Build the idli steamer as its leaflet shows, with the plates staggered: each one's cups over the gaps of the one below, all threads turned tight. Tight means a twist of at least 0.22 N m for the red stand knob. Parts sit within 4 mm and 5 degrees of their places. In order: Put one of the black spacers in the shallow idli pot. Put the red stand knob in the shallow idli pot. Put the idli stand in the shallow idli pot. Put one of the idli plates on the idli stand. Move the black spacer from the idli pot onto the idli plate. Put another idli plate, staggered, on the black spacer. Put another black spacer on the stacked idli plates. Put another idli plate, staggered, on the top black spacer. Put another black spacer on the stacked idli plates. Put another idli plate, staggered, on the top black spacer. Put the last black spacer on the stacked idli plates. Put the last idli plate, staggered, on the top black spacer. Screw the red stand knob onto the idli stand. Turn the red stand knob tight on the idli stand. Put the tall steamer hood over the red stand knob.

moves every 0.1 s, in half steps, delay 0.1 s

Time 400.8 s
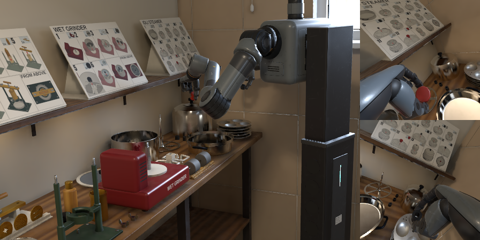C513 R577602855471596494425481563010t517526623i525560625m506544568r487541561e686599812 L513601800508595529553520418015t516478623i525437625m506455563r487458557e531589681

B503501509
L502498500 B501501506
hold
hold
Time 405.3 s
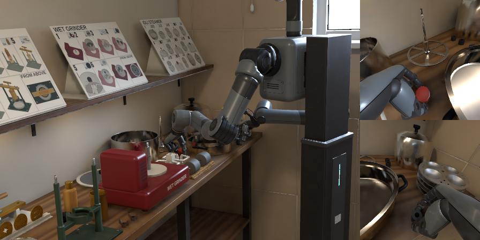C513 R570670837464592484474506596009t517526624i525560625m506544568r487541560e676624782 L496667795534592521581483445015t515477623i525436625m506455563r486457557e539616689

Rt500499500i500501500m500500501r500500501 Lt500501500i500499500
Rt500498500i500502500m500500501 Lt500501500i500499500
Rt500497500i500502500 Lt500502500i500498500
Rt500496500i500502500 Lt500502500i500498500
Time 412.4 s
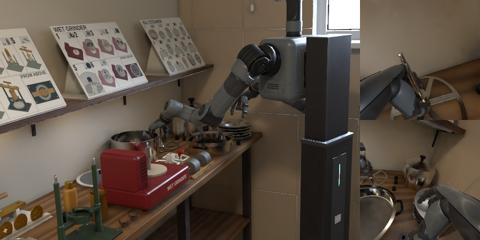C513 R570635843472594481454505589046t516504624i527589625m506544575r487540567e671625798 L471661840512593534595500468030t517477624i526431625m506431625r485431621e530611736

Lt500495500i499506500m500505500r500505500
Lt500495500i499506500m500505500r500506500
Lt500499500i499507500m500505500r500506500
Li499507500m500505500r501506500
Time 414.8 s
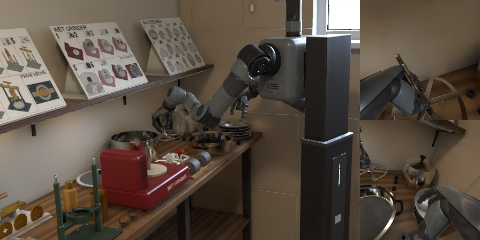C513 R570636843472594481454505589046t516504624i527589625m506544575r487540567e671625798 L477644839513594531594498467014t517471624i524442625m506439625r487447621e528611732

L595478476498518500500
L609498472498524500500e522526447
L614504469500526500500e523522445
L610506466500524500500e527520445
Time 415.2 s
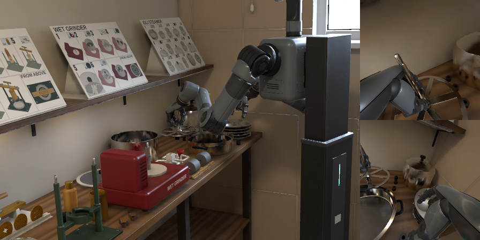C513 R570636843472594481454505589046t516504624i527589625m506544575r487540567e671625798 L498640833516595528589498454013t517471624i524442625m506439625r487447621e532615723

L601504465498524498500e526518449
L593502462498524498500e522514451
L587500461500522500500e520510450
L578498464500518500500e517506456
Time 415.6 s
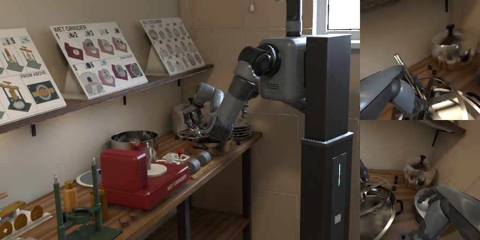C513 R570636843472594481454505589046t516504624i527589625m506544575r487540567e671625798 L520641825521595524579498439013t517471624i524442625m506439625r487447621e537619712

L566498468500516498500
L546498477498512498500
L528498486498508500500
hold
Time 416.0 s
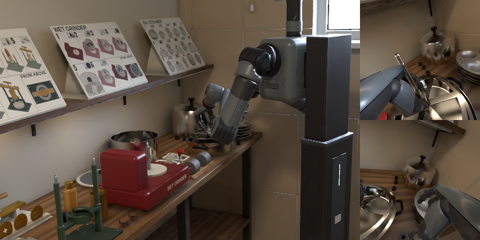C513 R570635843472594481454505589046t516504624i527589625m506544575r487540567e671625798 L532641819523595522573498431013t517471624i524442625m506439625r487447621e541620704

L502500498
hold
hold
L498508500502500500500
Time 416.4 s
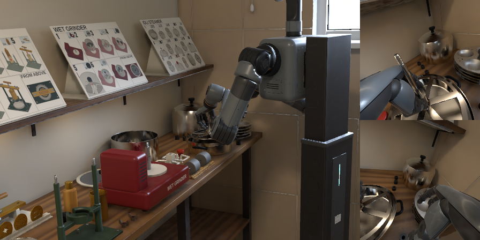C513 R570636843472594481454505589046t516504624i527589625m506544575r487540567e671625798 L533642818524595522572498431013t517471624i524442625m506439625r487447621e541620703

L496522499
L498536498
L500546498
L500552498
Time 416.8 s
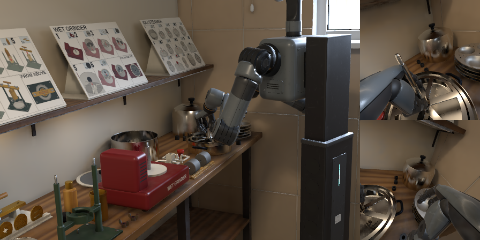C513 R570636843472594481454505589046t516504624i527589625m506544575r487540567e671625798 L532648818523595522572498431013t517471624i524442625m506439625r487447621e542621702

L500550500502500502500
L500538500
L500526498
L502518498
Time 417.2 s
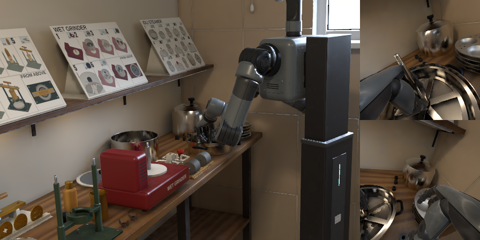C513 R570636843472594481454505589046t516504624i527589625m506544575r487540567e671625798 L532658818523595523572499431013t517471624i524442625m506439625r487447621e545622700

L502514500
L500506500
hold
hold
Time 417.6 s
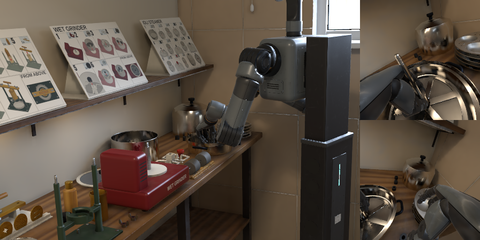C513 R570635843472594481454505589046t516504624i527589625m506544575r487540567e671625798 L532660818523595523572500431013t517471624i524442625m506440624r487447621e546622700

L500504500t502486496i499509497m500505498
Lt501495499i500503499m500502499
Lt500501500i500499500m500499500r500499500
Lt500501500i500499500m500498500r500498500
Lt500502500i500498500m500498500r500497500
Lt500502500i500498500m500497500r500497500
Lt500505500i501493500m500495500r499493500
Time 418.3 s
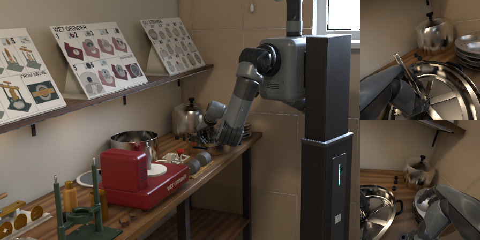C513 R570636843472594481454505589046t516504624i527589625m506544575r487540567e671625797 L532661818523595523572500431018t517473624i525440625m506438625r487445621e546622700

Lt500509500i501486500m500490500r499486500
Lt500513500i502483500m500485500r498482500
Lt500516500i502482500m500483500r498479500
Lt500517500i502483500m500482500r498478500
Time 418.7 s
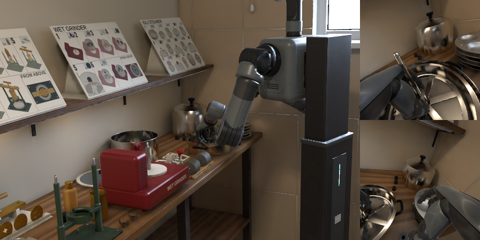C513 R570635843472594481454505589046t516504624i527589625m506544575r487540567e671625798 L532661818523595523572500431037t517481624i526427625m506428625r486432621e546622700

Lt500511500r499485500
Lr499491500
hold
L498498498
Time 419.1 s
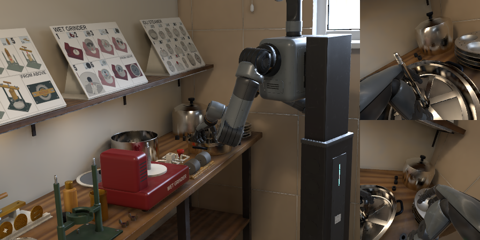C513 R570635843472594481454505589046t516504624i527589625m506544575r487540567e671625798 L532661818523595523572500431069t517497624i527411625m506411625r484411621e546622700

L493492493
L486482486
L477468476
L470456469e474482472
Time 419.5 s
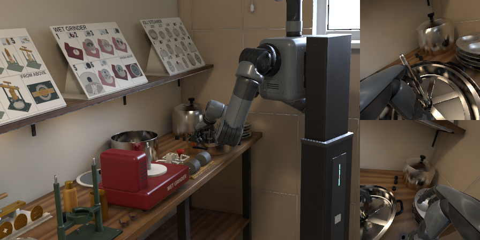C513 R570635843472594481454505589046t516504624i527589625m506544575r487540567e671625798 L531659817522595523572500431070t517497624i527411625m506410625r484410621e545621698

L467442467
L467430467
L470424469
L472424471
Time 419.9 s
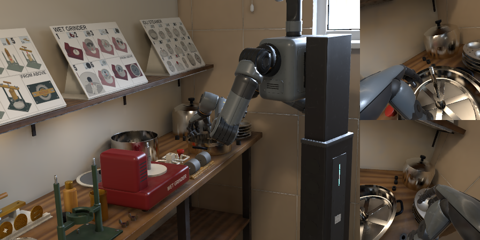C513 R570635843472594481454505589046t516504624i527589625m506544575r487540567e671625798 L524646810523595523572500431070t517497624i527411625m506410625r484410621e540617692

L479442479
L488464488
L493482495
hold
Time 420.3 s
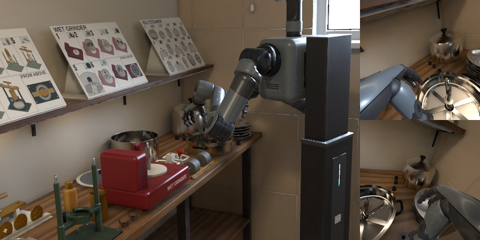C513 R570635843472594481454505589046t516504624i527589625m506544575r487540567e671625797 L519634805523595523572500431070t517497624i527411625m506410625r484410621e535614690

hold
hold
Li500499500m500501500
Lt500503500i500495500m500511498r501506499
Lt500509500i501489500m500534482r502528490
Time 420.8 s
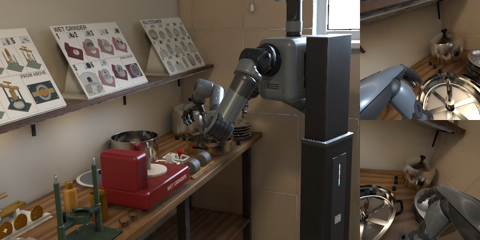C513 R570635843472594481454505589046t516504624i527589625m506544575r487540567e671625798 L519633805523595523572500431070t517497624i527410625m506411625r484410621e535614690

Lt500514499i501487499m500541464r504547467
Lt500513498i501490498m500533459r503541453
Lm500515471r501521458
Li500498499r500505476
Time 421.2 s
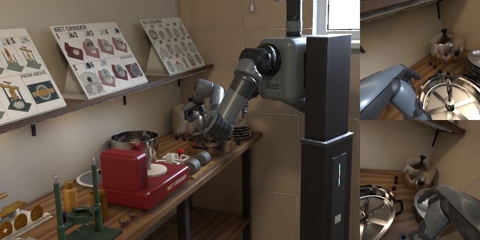C513 R570635843472594481454505589046t516504624i527589625m506544575r487540567e671625798 L519633805523595523572500431069t517511622i529397625m506454587r487458583e535614690

Lm500502493
Lm500500495r500500496
R503502505500502500500 L503498507t501495502i500503500r500500498
R510504514500504500500 L507492519500502498500t500489502i499509500
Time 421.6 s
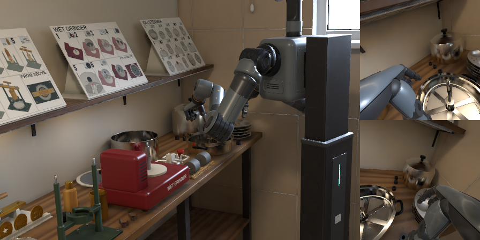C513 R570635843472594481455505589046t516504624i527589625m506544575r487540567e671625798 L519633805523595523572500431069t516513622i529399625m506456576r487460568e535614690

R519510531500510500500 L516482541500506498500t500489502i499509500
R531518551500516500500 L526470567500512500500t500490501i500507499
R540526567500520500500 L531462588498514500500t500496500i500499499
R548528580500524500500e516494502 L537458601498516498500t500497499i500502499
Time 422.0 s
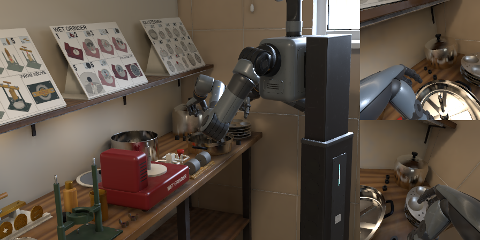C513 R575638852471594483463505593046t516504624i527589625m506544575r487540567e672625797 L523628816525595521568499426051t517501624i528410625m506456575r487460567e532615699

R553530587500528500500e514496504 L540466607500518498500t500497500
R555532587502528500500e508498503 L540482611500520500500t500501500i500499500
R550530581502526500500e503498505 L538508611500520500500t500494500i500505500m500500499r500500499
R544524571502524500500e499498508 L534534606500520498500t500498500i500501500m500500499r500500499
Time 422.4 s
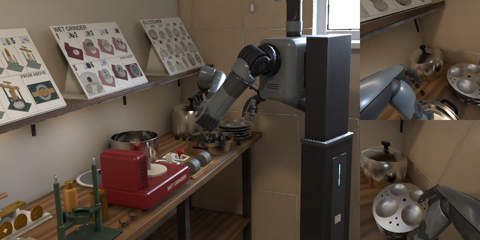C513 R587645871468594489482505598046t516504624i527589625m506544575r487540567e675624797 L532623839528595516556497417049t517499624i528410625m506456575r487460567e527612724

R534518556500518500500 L531556600500520498500i500501500m500501500r500499500
R522512538500512500500 L526574591502520498500m500500501r500500501
R511506520 L522580582502518498500
R503502507502504498500 L517576571502514498500e519480560
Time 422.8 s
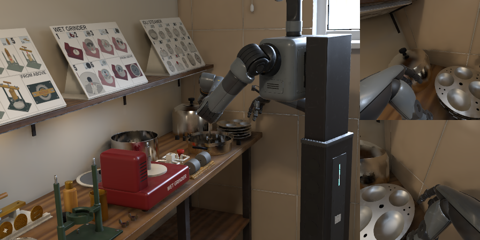C513 R593649882467594493494505600046t516504624i527589625m506544575r487540567e675624799 L539636861532594511543496410046t517496624i527411625m506457575r487460567e530608742

L514562555502510500500e507474548
R500500498500500500500 L509542536502506500500e501476533
L503522519502504500500
L499510506
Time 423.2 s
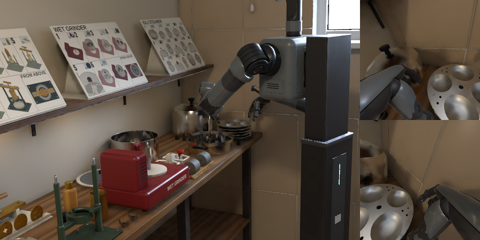C513 R593649882467594494495505600046t516504624i527589625m506544575r487540567e674624799 L542647871533594508536495407046t517496624i527411625m506456575r487460567e532602753

hold
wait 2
Lm500503499
hold
hold
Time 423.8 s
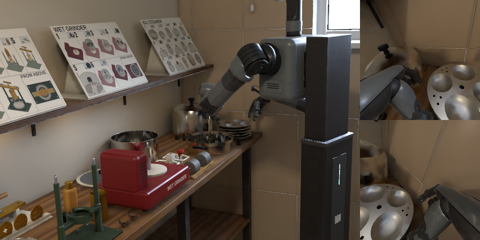C513 R593649882467594494495505600046t516504624i527589625m506544575r487540567e674624799 L542648872533594509536496407046t517496624i527411625m506457575r487460567e533602754

Lm500503499
hold
Lm500503499
Lm500503499
Lm500502500
hold
Lm500501501
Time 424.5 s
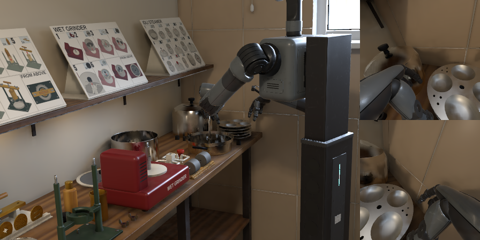C513 R593649882467594494495505600046t516504624i527589625m506544575r487540567e674624799 L542648872533594509536496407042t517496624i527411625m506464574r487460567e532602754

Lm500501501
Lm500501501
Rm500497499 Lm500501501
Lm500501502
hold
Rm500497499
hold
Rm500497499
Rm500498500
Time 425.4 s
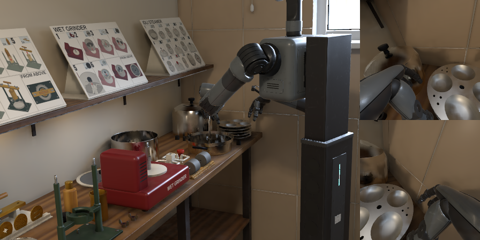C513 R593649882467594494495505600044t516504624i527589625m506539574r487540567e674624799 L542648872533594509536496407042t517496624i527411625m506465577r487460567e532602754

Rm500498500
hold
Rm500499501
Rm500499501
hold
Rm500499501
Rm500499501
R498508500m500499501 L502508500
R496518499m500499501 L506518501
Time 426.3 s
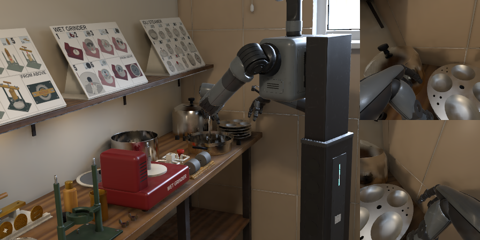C513 R593649882467594494495505600042t516504624i527589625m506536575r487540567e674624799 L542648872533594509536496407042t517496624i527411625m506465577r487460567e532602754

R496526497 L506526501
R496526497m500500501 L506530499
R492520499 L508522499
R488514498 L510514502
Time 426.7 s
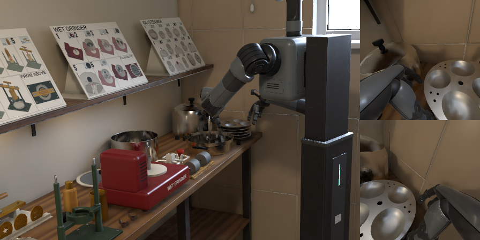C513 R592655882467594494495505600042t516504624i527589625m506535576r487540567e674624798 L543654872533594508536496407042t517496624i527411625m506465577r487460567e534603754

R486506498 L514506504
R484502498 L516502504
R486498496 L514498504
R490498497 L512498502
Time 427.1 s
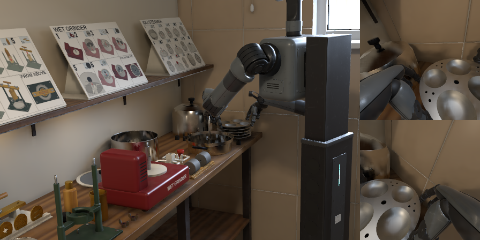C513 R590656881467594494495505600042t515504624i527589625m506535577r487540567e672625798 L545655873533594509536496407042t515496624i527411625m506465577r487460567e536603755

R492496497t503499500 L510496502
R492492497 L508494501
R492486497i500498500 L508486503
R494480497 L508478503
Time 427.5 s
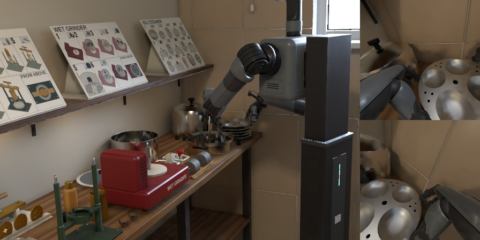C513 R589655881468594494495505600043t514503623i528590625m506535577r487540567e671625798 L546654873532594508536496407042t514496623i527410625m506465577r487460567e536604755

Rt503500500
R494494497 L508492501t504500500i500501500
hold
hold
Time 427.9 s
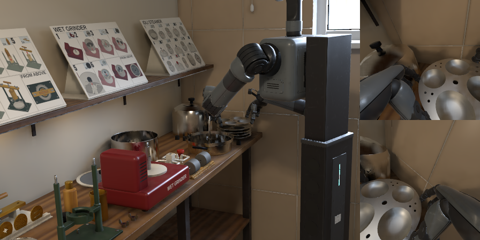C513 R589653881467594494495505600043t514503623i527590625m506535577r487540567e671625799 L546652873532594508536496407042t513497623i527411625m506465577r487460567e536603755

R491490491 L505490497e489498494
R486478484 L500478488e478496486
R478462470 L492460474e469498475
R472446457 L484444461e465498462
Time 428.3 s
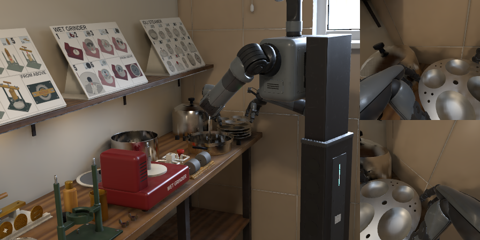C513 R588650879467594494495505600043t514503623i527590625m506535577r487540567e671625799 L545649871532594508536496407042t513497623i527411625m506465577r487460567e533603754

R464430444 L476430448e461498451
R458422433 L469422437500498498500e456496445
R451428422 L463428425
R446438415e465504505 L456438418
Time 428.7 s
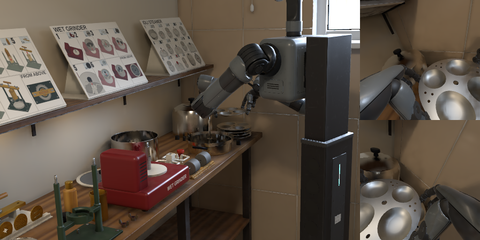C513 R581635867467594495495504600042t514504623i527590625m506535577r487540567e667626798 L538634858532594509537497407042t513497623i527411625m506465577r487460567e524602743

R441454408498496500500e474500514 L451454411
R440470404e473500516 L450468405
R441482400e469502507 L448480403
R439488397e465500515 L448488401
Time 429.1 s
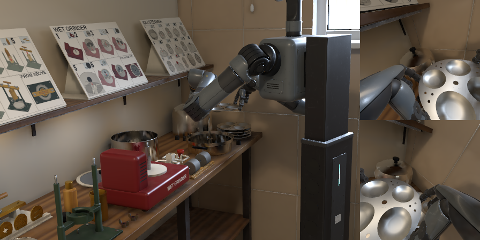C513 R569627848468594494494504600043t514503623i527590625m506535577r487540567e660627800 L526626839532594509537497407043t513497623i527411625m506465577r487460567e516601725

R439490399e463496529 L448490403
R444494406e458496526 L452492408498498500500
R453504424e463500506 L461502425
R464514442498498502500e475502492 L472514445
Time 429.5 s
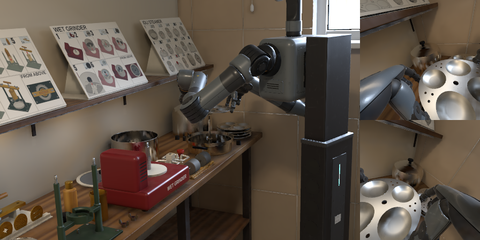C513 R557625827468594495494504600043t514503623i527590625m506535577r487540567e653626804 L514624818532594509538496407043t513497623i527411625m506465577r487460567e513598705

R479522466 L486522470500500498500
R492522487 L500522488
R497514495 L504514499
hold
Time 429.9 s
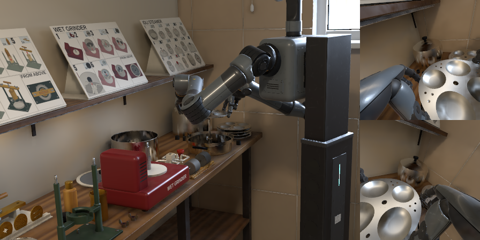C513 R554629822467594494493504600043t514503623i527590625m506535577r487540567e650626802 L511628812533594509537496407043t513497623i527411625m506465577r487460567e514597696

hold
hold
R498506500 L506506501
R500512500498498498500 L508512503
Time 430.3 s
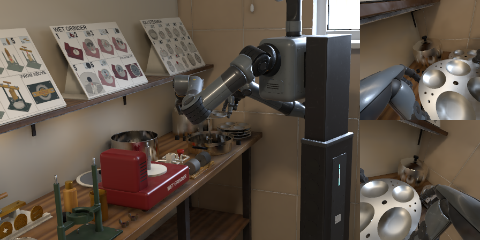C513 R554630821467594494493504600043t514503623i527590625m506535577r487540567e651626802 L510629812533594509537496407043t513497623i527411625m506465577r487460567e514597696

R500516500 L508516503
R498520500 L506520503500500498500
R496532497 L504534501
R496546497 L504548499
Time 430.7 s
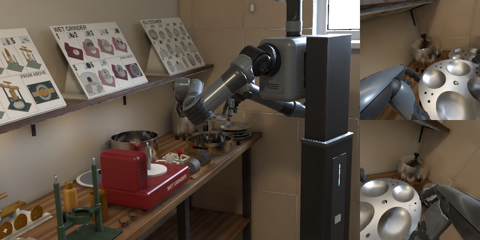C513 R554634822468595493493505600043t514503623i527590625m506535577r487540567e652627802 L511633813534594509537496407043t513497623i527411625m506465577r487460567e515598696

R496560497 L506560499
R498568498e524500500 L506568501
R498566498e522498501 L506568501
R498560498e516498498 L506560501
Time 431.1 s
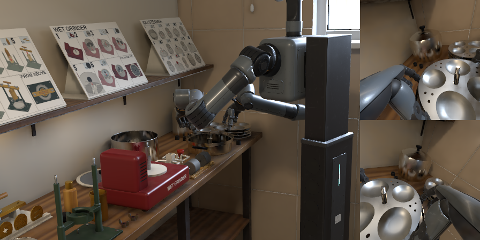C513 R554647822469595493493505600043t514503623i527590625m506535577r487540567e657627801 L511646812534594509537496407043t514497623i527411625m506465577r487460567e518602696

R498544498e510500498 L504544501
R498528498e506500499 L504528501
R502512498 L500514500
R506504501 L496504497
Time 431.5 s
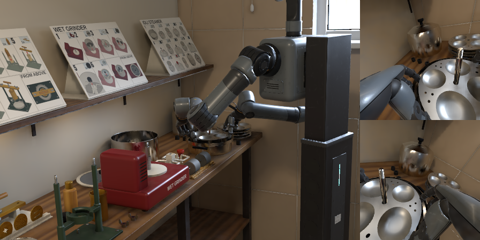C513 R554656821469595493493505600043t514503623i527590625m506535577r487540567e660626801 L510655812534594509537496407043t514497623i527411625m506465577r487460567e521604697

R510500502 L492500497
R512500504 L490500498
R512500504 L490498500
R507500505 L490498500
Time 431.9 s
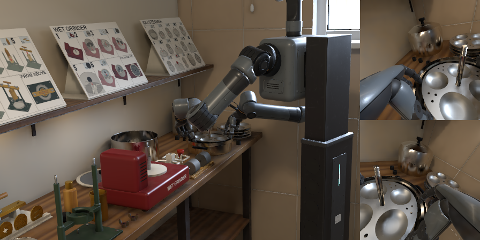C513 R556656822468595493492505600042t517503623i527588625m506535577r487540567e662626801 L509655812534594509537496407042t517497623i527411625m506465577r487460567e520604697

R503500505
R502500502
hold
hold
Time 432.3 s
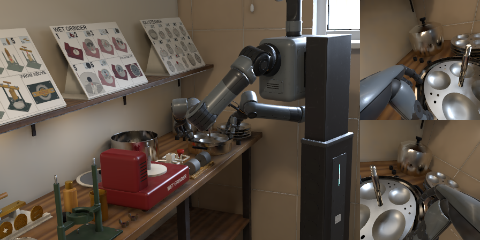C513 R556656823468595493492505600042t517503623i527588625m506535577r487540567e663626801 L508655812534594509537496407042t517497623i527411625m506465577r487460567e520604697

hold
hold
R504488501t500503500i500498500m500509498 L498492500
R511480508500496500500t500508500i499492500 L494482499
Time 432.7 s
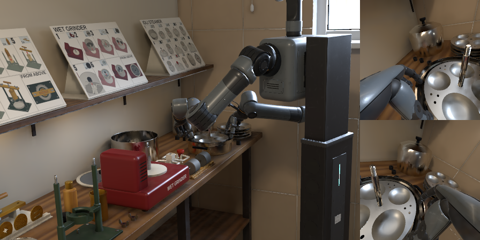C513 R557656823468595493492505600042t517503623i527588625m506535577r487540567e663626801 L508655812534594509537496407042t517497623i527411625m506465577r487460567e520604697

R525490532498482502500t500501500i500499500m500507499 L484466496
R540508555496468501500t500505500i499495500m500502499r500500499e570474547 L475454494500502502500
R549528562496462501500t500509500i499492499m500500497r500500497e585462554 L469448493
R548540556495462503500t501512500i499489499e581458549 L467452493
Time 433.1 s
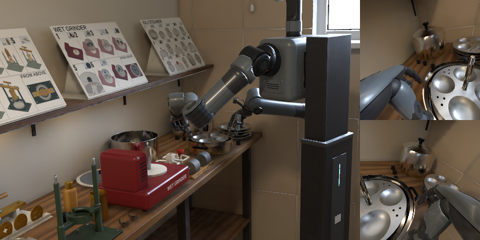C513 R563655830470594486476507597039t517508623i527583625m506544574r487540566e671623806 L503647811533594509537496407042t517497623i527411625m506465577r487460567e518601696

R537534538495470503500t500499500i500499500m500500501r500500501 L473464494500502500500
R521520521498482502500t500500501i500501501 L483478495
R509508509500492500500t499498500 L490490497
R504504503t500502500
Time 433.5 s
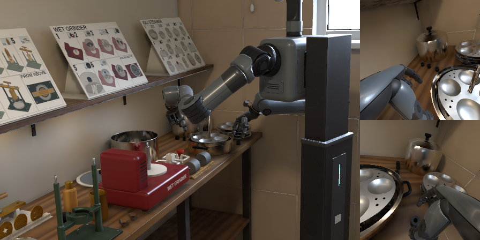C513 R570662838472593478458509590032t517513624i526578625m506544574r487540566e684616814 L499640810533594509536496407042t517497623i527411625m506465577r487460567e514597696

hold
hold
R502516500t500503500i500496500
R502534500t500505500i499494500
R500540498
